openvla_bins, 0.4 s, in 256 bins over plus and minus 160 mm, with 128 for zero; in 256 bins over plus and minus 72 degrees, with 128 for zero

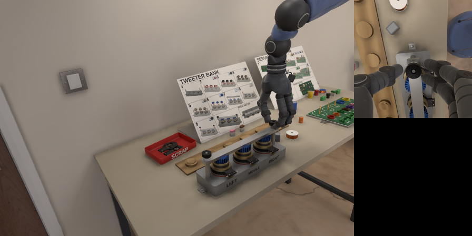R 350 9 844, 12 91 39, 37 33 -87, 36, tips 0 -30 176, 15 28 178, -15 28 178. Base. Camera 1382, -11 -91 -40

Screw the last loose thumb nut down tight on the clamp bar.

127 129 128 119 60 99 59 128 128 128 128 128 128 128 128 128 128 128 128
